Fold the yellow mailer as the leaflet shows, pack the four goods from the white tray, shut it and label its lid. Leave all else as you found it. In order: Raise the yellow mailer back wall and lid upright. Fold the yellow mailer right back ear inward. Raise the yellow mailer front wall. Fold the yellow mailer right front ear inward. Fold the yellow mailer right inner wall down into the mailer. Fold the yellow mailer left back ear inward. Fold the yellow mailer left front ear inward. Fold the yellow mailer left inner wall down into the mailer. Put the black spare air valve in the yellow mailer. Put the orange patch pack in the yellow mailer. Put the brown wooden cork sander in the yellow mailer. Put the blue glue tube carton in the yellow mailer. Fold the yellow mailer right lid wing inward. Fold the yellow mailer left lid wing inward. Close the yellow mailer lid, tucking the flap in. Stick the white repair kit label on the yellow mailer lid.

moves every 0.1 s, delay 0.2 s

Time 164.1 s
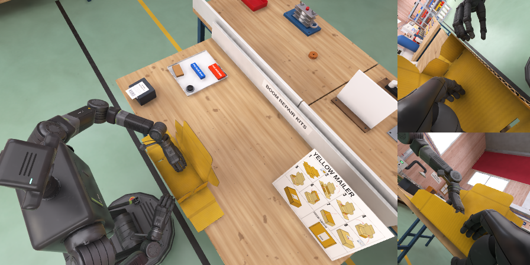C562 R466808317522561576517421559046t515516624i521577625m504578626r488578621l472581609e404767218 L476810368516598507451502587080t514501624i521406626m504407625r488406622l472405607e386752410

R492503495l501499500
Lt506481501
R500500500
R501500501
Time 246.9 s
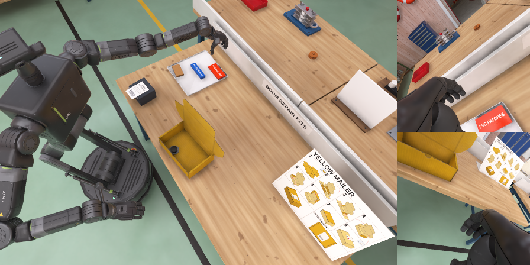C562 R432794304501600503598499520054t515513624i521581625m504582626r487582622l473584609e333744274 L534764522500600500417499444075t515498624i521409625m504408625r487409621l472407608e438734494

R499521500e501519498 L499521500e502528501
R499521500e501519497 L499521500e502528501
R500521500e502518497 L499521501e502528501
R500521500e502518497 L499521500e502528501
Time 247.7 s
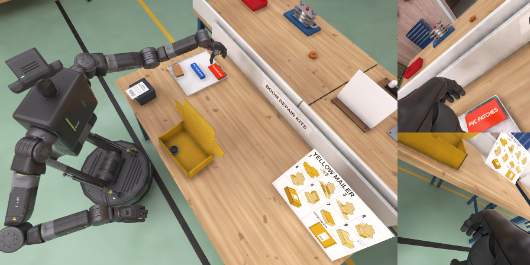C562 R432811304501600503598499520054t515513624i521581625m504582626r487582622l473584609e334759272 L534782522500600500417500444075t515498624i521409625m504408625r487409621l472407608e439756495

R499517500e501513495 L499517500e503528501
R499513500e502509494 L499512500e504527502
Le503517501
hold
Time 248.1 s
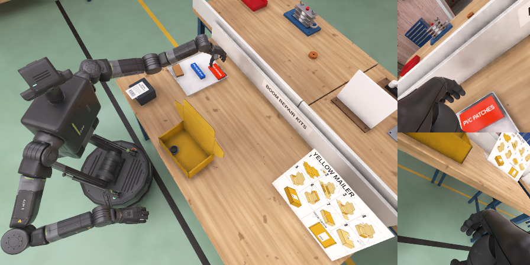C562 R431819304500600503598499520054t515513624i521581625m504582626r487582622l473584609e334764270 L534790522500600500417500444075t515498624i521409625m504408625r487409621l472407608e440767496

hold
hold
hold
hold
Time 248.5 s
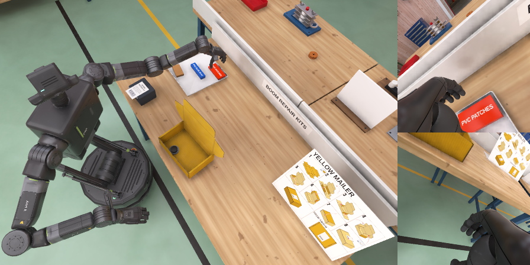C562 R431819304501600503598499520054t515513624i521581625m504582626r487582622l473584609e335764270 L533790522500600500417500444075t515498624i521409625m504408625r487409621l472407608e441769496

hold
L499499500e497498506
Le495494512
Le493491516
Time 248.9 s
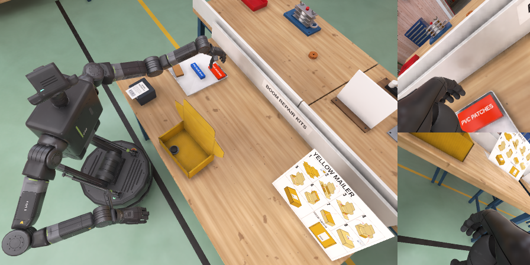C562 R432820304500600503598499520054t515513624i521581625m504582626r487582622l473584609e335764270 L534790522500600500417500444075t515498624i521409625m504408625r487409621l472407608e441769496

Le493489516
Le494489515
Le494488514
Le494487513
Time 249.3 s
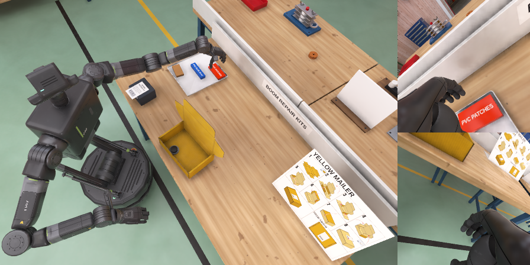C562 R431820304500600503598499520054t515513624i521581625m504582626r487582622l473584609e335764270 L534790522500600500417500444075t515498624i521409625m504408625r487409621l472407608e438765502

Le495485512
Le495486510
Le496486509
Le496487508
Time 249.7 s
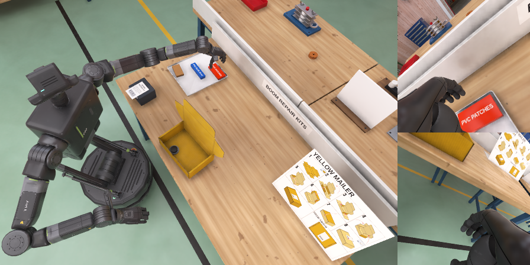C562 R431820304500600503598499520054t515513624i521581625m504582626r487582622l473584609e335764270 L534790522500600500417500444075t515498624i521409625m504408625r487409621l472407608e436759507

L499499500
hold
hold
L504513502500504500500
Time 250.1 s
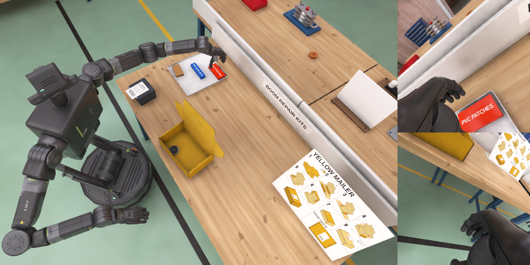C562 R431820304500600503598499520054t515513624i521581625m504582626r487582622l473584609e335764270 L534790522500600500417500444075t515498624i521409625m504408625r487409621l472407608e435756509

L509528505500507500500
L509536505500507500500
L506533503501505499500
L502527501501503499500
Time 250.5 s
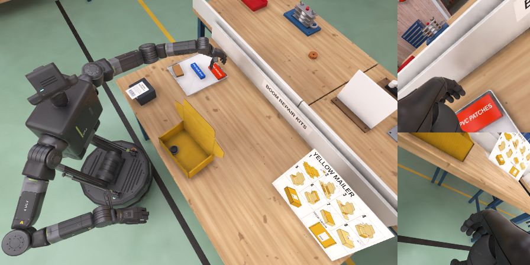C562 R431820304501600503598499520054t515513624i521581625m504582626r487582622l473584609e335764270 L536798523499600500414499449075t515498624i521409625m504408625r487409621l472407608e437758507

L499520499
L495512498
L492505496
L490504496
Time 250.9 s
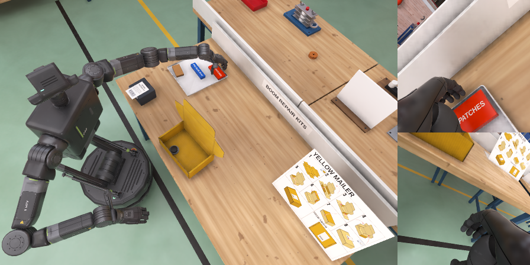C562 R431820304500600503598499520054t515513624i521581625m504582626r487582622l473584609e335764270 L537808524500600500412500452075t515498624i521409625m504408625r487409621l472407608e436762506

L491506496
L494506498i500503500m500502500
L497503499
hold
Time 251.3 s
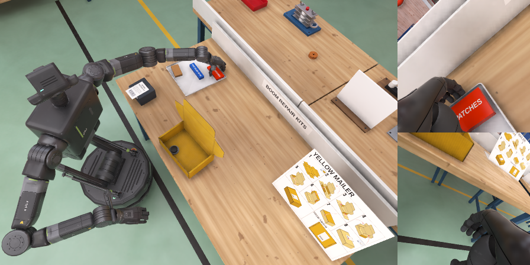C562 R431820304501600503598499520054t515513624i521581625m504582626r487582622l473584609e335764270 L534810522501600501412501452075t515498624i521407625m504407625r487409621l472407608e433763509

Li500503501
hold
Lt500494500m500501500r500506500l500505501
L499501499i500501500
Li500499500r500501500l500504501
L499500500t500493500l500506500
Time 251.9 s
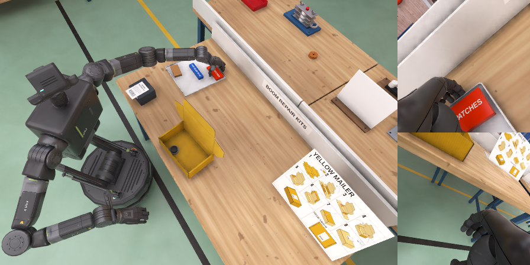C562 R431820304500600503598499520054t515513624i521581625m504582626r487582622l473584609e335764270 L534810522500600500412500452074t515496624i521407626m504408625r487410621l472411609e433763509

Ll500506500e499497502
Lt500494500l500505500
Lt500494500l500505500
Lt500494500l500506500
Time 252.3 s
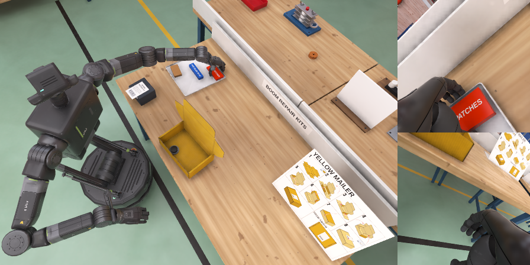C562 R431820304501600503598499520054t515513624i521581625m504582626r487582622l473584609e335764270 L534810522500600500412500452070t515492624i521406625m504408625r487409621l472418609e433762509

hold
Ll500505500
Lt500495500l500506500
hold
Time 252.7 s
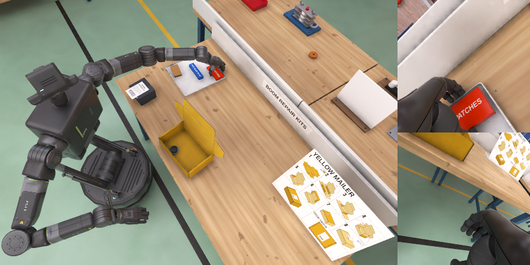C562 R431820304500600503598499520054t515513624i521581625m504582626r487582622l473584609e335764270 L534810522500600500412500452068t515490624i521406625m504407625r487409621l472424609e433762509

L499497500t500495500l500505500
L499490500l500505500
L500477500t500496500l500505500
L500461500t500496500m500500501l500505500
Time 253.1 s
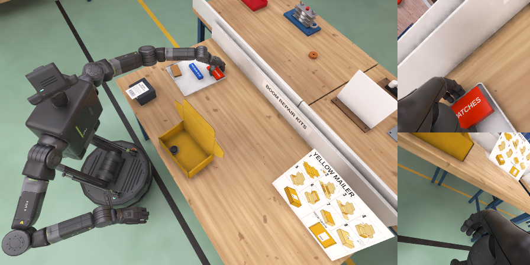C562 R431820304500600503598499520054t515513624i521581625m504582626r487582622l473584609e335764270 L534809522500600500412500452064t515486624i521406625m504408625r487410621l472431609e433762510

L499451500l500505500
L499444499t500497500l500505500
L499453499l500505500
L499474499t500498500m500500499l501505500
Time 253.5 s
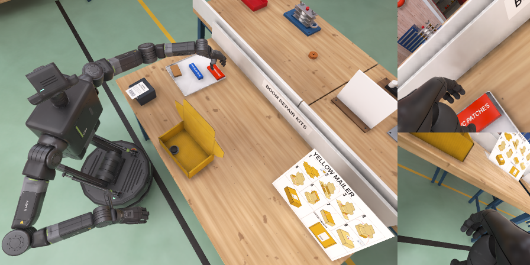C562 R431820304500600503598499520054t515513624i521581625m504582626r487582622l473584609e335764270 L534791522500600501412501452060t515482624i521406625m504408626r487410621l472437609e434756510

Lt500498500l501505500
Ll500505500
Lt500498500l500505500
Lt500498500
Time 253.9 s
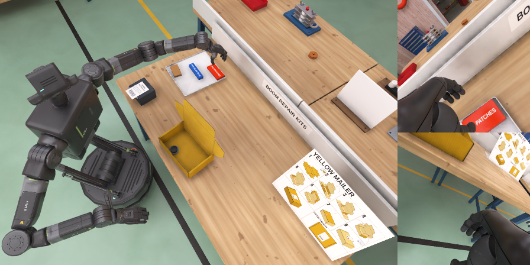C562 R431820304500600503598499520054t515513624i521581625m504582626r487582622l473584609e335764270 L534785522500600501412500452058t515480624i521406625m504408625r487410621l473443609e435754510

hold
L499499499t500498500
L498498498t500498500
hold
Lt500498500
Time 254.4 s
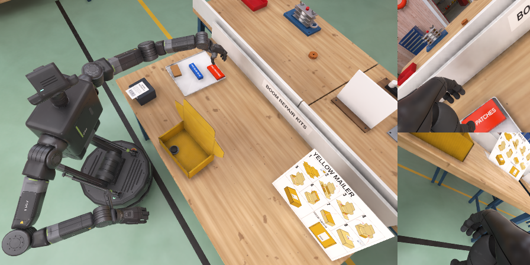C562 R431820304500600503598499520054t515513624i521581625m504582626r487582622l473584609e335764270 L534785522500600501412500452056t515478624i521406625m504408625r487410621l472447609e435754510

L499499500
Lt500498500
hold
Lt500498500
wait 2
Lt499498500
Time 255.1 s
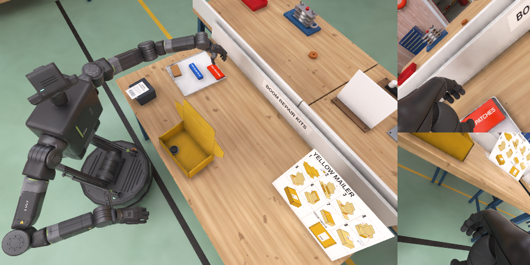C562 R431820304500600503598499520054t515513624i521581625m504582626r487582622l473584609e335764270 L533785522500600501412500452051t515473624i521406625m504408625r487410621l473447609e435754510

hold
hold
Lt500498500
hold
hold
Lt500498500
hold
hold
Lt500499500
Lt500499500
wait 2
Lt500499500
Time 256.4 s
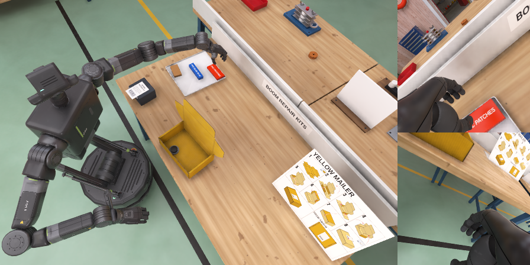C562 R431820304500600503598499520054t515513624i521581625m504582626r487582622l473584609e335764270 L533785522500600501412500452046t515468624i521406625m504408625r487410621l473447609e435754510

hold
Lt500502500i500501500m500501500r500501500l498487503
Lt500498499i500503500m500502500r500502500l500464500
Lt500501500m500503500r500504500l498484502
Lt500499501i500505500m500505501r500506500l502515497
Li500505500m500505500r500506500l501501499
Lm500505500r500505500l503488497
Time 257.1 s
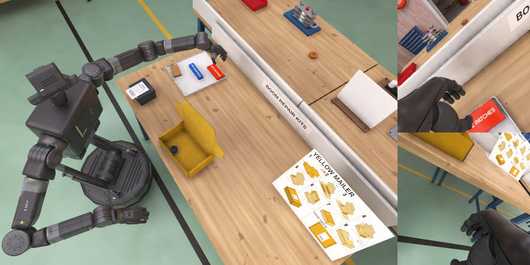C562 R431820304500600503598499520054t515513624i521581625m504582626r487582622l473584609e335764270 L533785522500600501412500452043t515468624i521409625m504410625r487413621l470424612e435754510

Lt500497500i500505500m500505500r500505500l502486498
Lt500496500i500505500m500505500r500505500
Li500505500m500505500r500505500l500503499
Lt500496500i500505500m500505500r500505500l500505500
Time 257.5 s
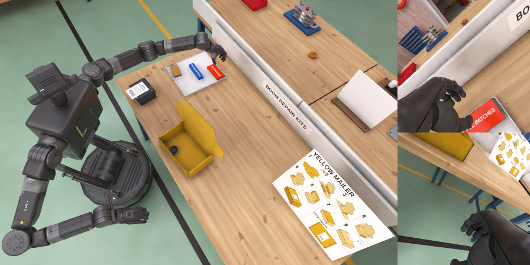C562 R431820304500600503598499520054t515513624i521581625m504582626r487582622l473584609e335764270 L533785522500600501412500452036t515466625i521415625m504417625r487420621l472422609e435754510

Lt500496500i500505500m500505500r500505500l500505500
Lt500496500i500505500m500505500r500504500l500505500
Lt500496500i500505500m500505500r500505500l500505500
Lt500496500i500505500m500505500r500504500l500505500
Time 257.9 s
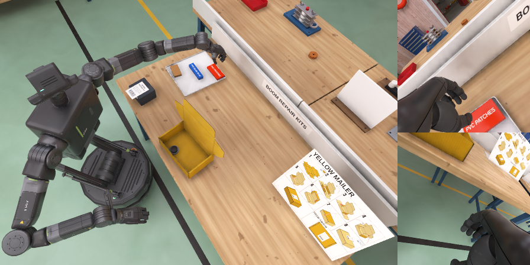C562 R431820304500600503598499520054t515513624i521581625m504582626r487582622l473584609e335764270 L533785522500600501412500452024t515462625i521421625m504423625r487426621l472428609e435754510

Li500505500m500505500r500504500l500505500
Li500505500m500505500r500504500l500505500
L499499500t500505500i500509500m500508500r500505500l500501500
L500510501500499500500t499519500i500502500m500501500r500498500l500493500
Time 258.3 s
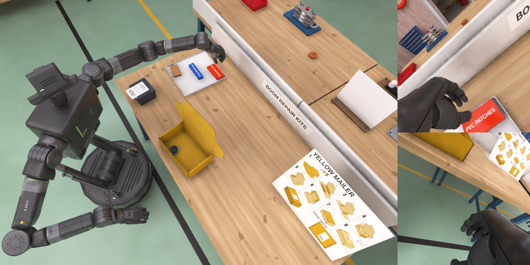C562 R431820304500600503598499520054t515513624i521581625m504582626r487582622l473584609e335764270 L533785522500600501412500452014t516458625i521428625m504429625r487431621l472434609e435754510

L501524501t500524500i500494500m500493500r500491500l500488500
L501533501500498500500t500524499i500486500m500485500r500485500l500485500
L501533502t500521499i500483500m500483500r500483500l500483500
L501528502t500518500i500483500m500483500r500483500l501486499
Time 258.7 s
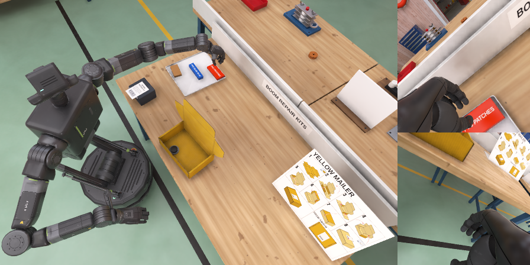C562 R431820304500600503598499520054t515513624i521581625m504582626r487582622l473584609e335764270 L534791522500600501413500451033t515476625i521428626m504428625r487428621l472426609e435757509

L500524501t500512500l501491499
L499519500
L499515500500499500500l500498499e499503500
L499511500l500498499
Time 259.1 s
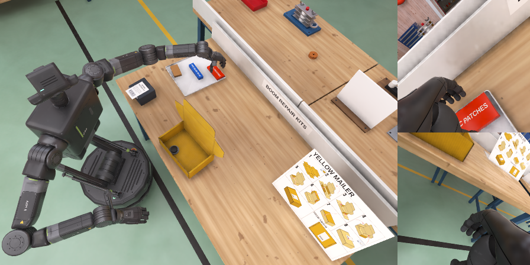C562 R431820304500600503598499520054t515513624i521581625m504582626r487582622l473584609e335764270 L534803523500600500413500450072t515496625i521409626m504410625r487409621l473409609e434761509

L499507500
L499504499
hold
hold
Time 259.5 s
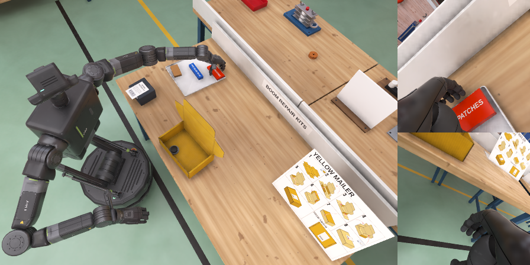C562 R431820304500600503598499520054t515513624i521581625m504582626r487582622l473584609e335764270 L534808523500600500414500449074t515498625i521409626m504409625r487408621l473410609e434762509

hold
L499497500
L498497500
L496497498
L493498496
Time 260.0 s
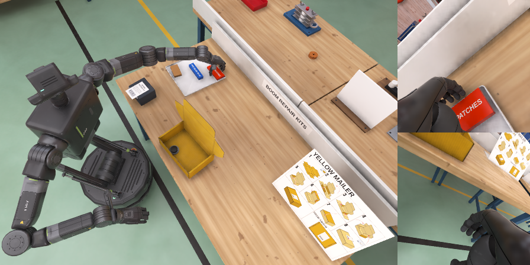C562 R431820304500600503598499520054t515513624i521581625m504582626r487582622l473584609e335764270 L534807522500600500414500449074t515498625i521409626m504409625r487408621l473410609e434762509

L491499496
L490499496
L490499495
L491499495
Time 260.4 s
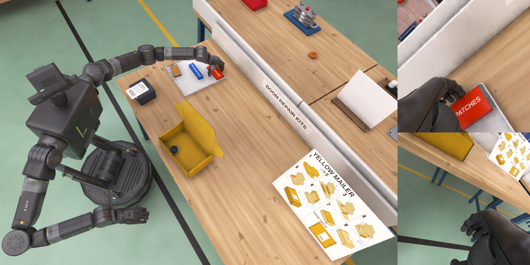C562 R431820304500600503598499520054t515513624i521581625m504582626r487582622l473584609e335764270 L531807521500600501414500449074t515498625i521408626m504409625r487408621l473410609e431762512

L491498495
L492499495
L494499497
hold
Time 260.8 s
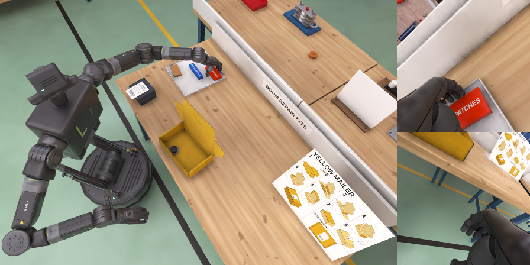C562 R431820304500600503598499520054t515513624i521581625m504582626r487582622l473584609e335764270 L528807519500600501414500449074t515498625i521408626m504408625r487408621l473410609e428762514

hold
hold
L502500504500505500500
L503501507500510500500
L503505506
